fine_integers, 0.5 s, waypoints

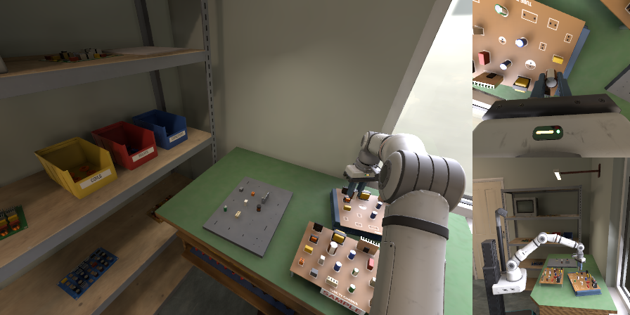R 724 -88 109, 0 1 -100, -36 93 1, 23. Base. Camera 9 177 659, 80 25 -54, 30 -96 0
72357,-8785,10878,-5774,30842,103,2327,0,0,0

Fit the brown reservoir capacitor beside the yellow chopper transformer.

73424,-14167,7869,251,31398,49,127,-5,-1,1
